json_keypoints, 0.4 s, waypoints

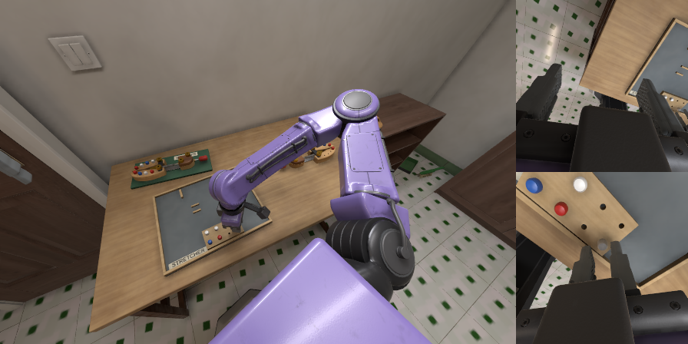R 340 -149 58, 0 0 -100, 69 -72 0, 22. L 600 240 317, 0 0 -100, 0 -100 0, 94. Base. Head -39 49. Camera 111 -49 594, 51 -41 -75, -63 -78 0
{"right": {"points": [340.2, -148.6, 178.0, 325.8, -133.5, 57.9, 355.1, -164.0, 58.0]}, "left": {"points": [600.2, 239.9, 436.5, 600.2, 182.9, 316.6, 600.2, 296.9, 316.5]}, "base": [0.0, 0.0, 0.000], "head": [-0.681, 0.851]}

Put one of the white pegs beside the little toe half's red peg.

{"right": {"points": [340.4, -148.6, 155.6, 325.9, -133.5, 35.6, 355.2, -164.0, 35.7]}, "left": {"points": [600.3, 239.8, 436.5, 600.3, 182.8, 316.5, 600.3, 296.8, 316.5]}, "base": [0.0, 0.1, 0.000], "head": [-0.680, 0.851]}
